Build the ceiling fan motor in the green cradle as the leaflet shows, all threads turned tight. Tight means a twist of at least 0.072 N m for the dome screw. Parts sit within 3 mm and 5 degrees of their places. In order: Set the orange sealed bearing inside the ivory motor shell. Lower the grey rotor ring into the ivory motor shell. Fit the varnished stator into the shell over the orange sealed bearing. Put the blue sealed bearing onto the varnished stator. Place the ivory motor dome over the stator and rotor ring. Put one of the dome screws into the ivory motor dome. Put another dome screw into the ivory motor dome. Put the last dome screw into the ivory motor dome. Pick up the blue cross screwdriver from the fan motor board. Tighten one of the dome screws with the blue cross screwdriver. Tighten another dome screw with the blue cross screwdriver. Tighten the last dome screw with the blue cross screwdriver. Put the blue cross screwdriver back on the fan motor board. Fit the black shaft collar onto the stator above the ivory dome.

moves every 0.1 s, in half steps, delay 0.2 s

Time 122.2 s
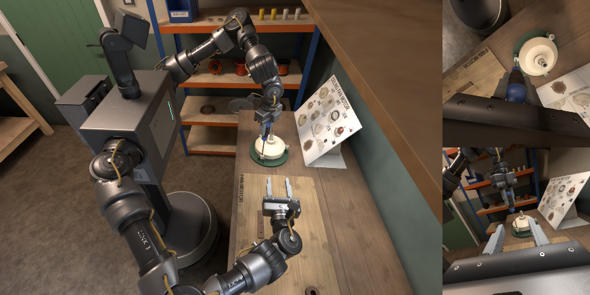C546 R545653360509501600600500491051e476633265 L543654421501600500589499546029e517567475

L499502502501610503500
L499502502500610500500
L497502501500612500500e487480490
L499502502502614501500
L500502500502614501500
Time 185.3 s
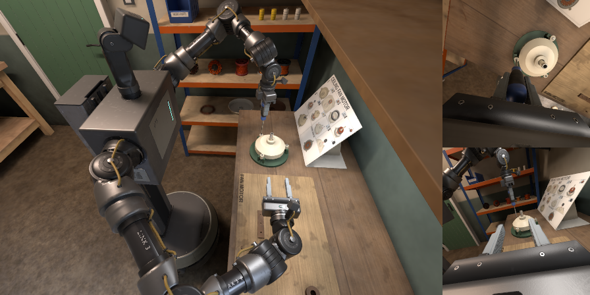C546 R545653360509501600600500491051e476633265 L546655457500600500499500400029e509565503

L501504503500614500500
L502504501500616500500e502500501
L502504501500614500500
L502504501500614500500
L502504501500614500500e501506503
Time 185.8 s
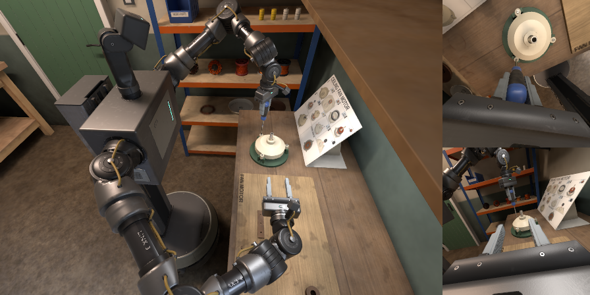C546 R545653360509501600600500491051e476633265 L547655457500600500415500448029e509565502

L500504500500614500500
L502504501500614500500
L502502501500604500500
L500496500500558500500
L500500500500494500500
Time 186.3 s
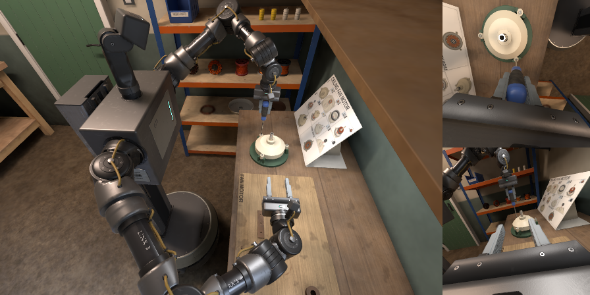C546 R545653360509501600600500491051e476633265 L547655457500600500410500543029e508564502

hold
hold
hold
hold
L500500500500508500500e503508503
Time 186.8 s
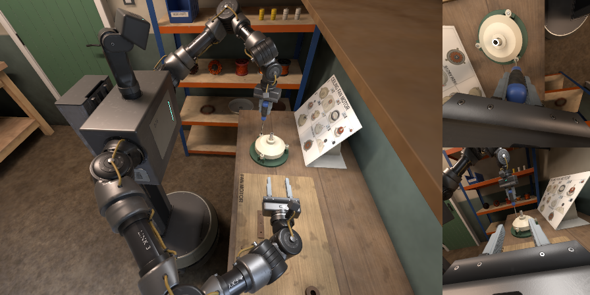C546 R545653360509501600600500491051e476633265 L547655457500600500412500548029e509564502

L500500500500518500500e506514507
L500500500500524500500
L500500500500524500500
L500500500500524500500
L500500500500494500500
